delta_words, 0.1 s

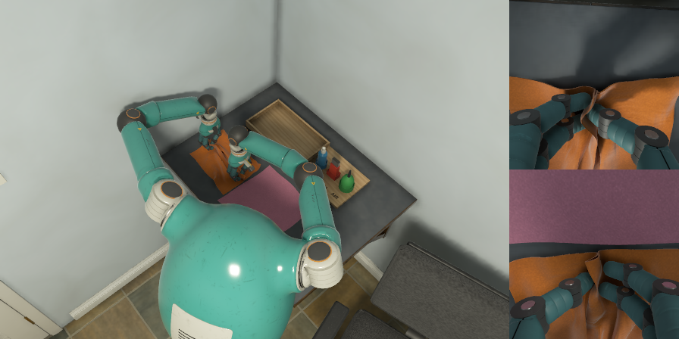R -80 1532 998, -1 100 -1, -76 -2 -65, 6, tips 0 -9 146, 12 17 147, -12 11 147. L -197 1532 1141, -2 100 -1, 76 2 65, 0, tips 0 1 144, 12 -11 145, -12 -10 147. Base. Camera 1550, -1 83 55, 100 2 0

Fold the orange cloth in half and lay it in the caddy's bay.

R down 3 tipaway 0 close 4t500501500i500499499m500499500 L right 1 down 2 away 1 tipaway 0t500482489i500513494m500520491 B500500500
